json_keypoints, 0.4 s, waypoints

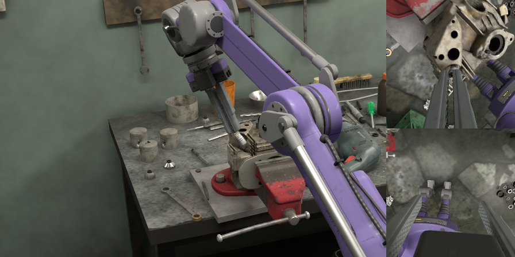R 399 -108 1277, 0 0 -100, 0 -100 0, 80. L 562 240 1054, -23 -31 -92, -47 -79 38, 5. Camera -617 589 1576, 90 -20 -39, -25 -97 -7
{"right": {"points": [399.2, -108.3, 1397.4, 399.2, -58.4, 1277.4, 399.2, -158.4, 1277.4]}, "left": {"points": [589.5, 276.5, 1164.6, 555.6, 229.5, 1058.7, 567.6, 249.6, 1049.0]}}

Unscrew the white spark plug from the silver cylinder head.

{"right": {"points": [399.1, -108.6, 1397.4, 399.2, -58.6, 1277.4, 399.1, -158.6, 1277.4]}, "left": {"points": [588.0, 275.4, 1164.0, 561.7, 219.5, 1059.2, 560.7, 257.6, 1046.8]}}
